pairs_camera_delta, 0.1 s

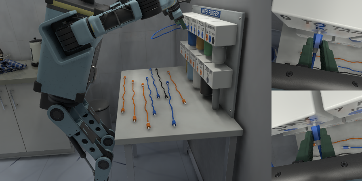R 272 -365 1285, 53 60 60, 6 68 -73, 15. L 265 -432 1441, 57 75 33, 1 39 -92, 15. Base. Camera 529, -7 -92 -39

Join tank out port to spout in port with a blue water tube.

R: position x=+26 y=+1 z=-6 rotation rx=+0.1 ry=+2.7 rz=-1.3 grip=-15 | L: position x=+18 y=-3 z=+2 rotation rx=+0.0 ry=+0.1 rz=-1.3 grip=-15 | base forward=+0 left=+0 turn_left=+0.0
